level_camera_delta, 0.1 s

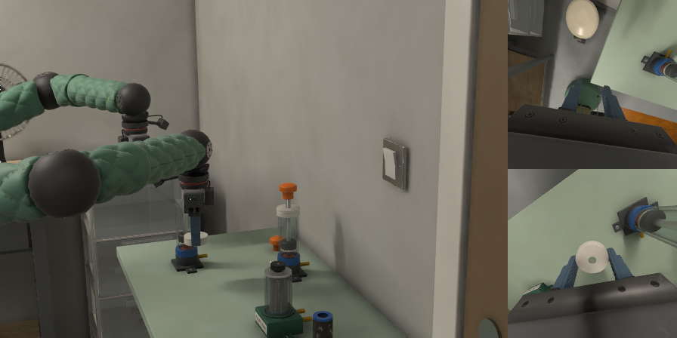R -147 605 1723, 0 100 0, -5 0 100, 54. L -321 541 2025, 0 100 0, 40 0 -92, 38. Camera 724, -1 25 97, 100 2 0

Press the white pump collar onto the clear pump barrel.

R495448517500481500490 L500500500500500500500
